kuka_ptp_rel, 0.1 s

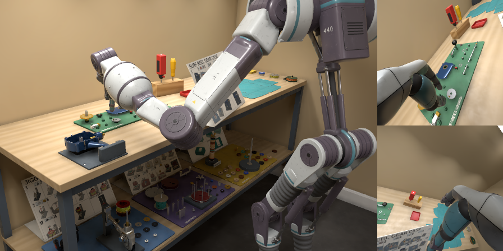R joints 119 21 -63 112 70 -114 81, 598 67 567, 0 0 -100, 100 0 0, 119, tips 21 -14 152, 30 130 154, 6 130 155. L joints 8 42 35 104 62 -78 -27, 517 640 93, 2 0 -100, -98 21 -2, 9, tips 22 -37 153, 24 -79 155, 8 -54 93. Torso joints 500. Base. Camera -923 989 584, 83 -42 -37, -44 -90 3

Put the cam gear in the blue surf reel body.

L: PTP_REL {A1 0.47, A2 -0.01, A3 -1.01, A4 -0.26, A5 -0.70, A6 0.28, A7 0.47}
L: GRIP(9.1)
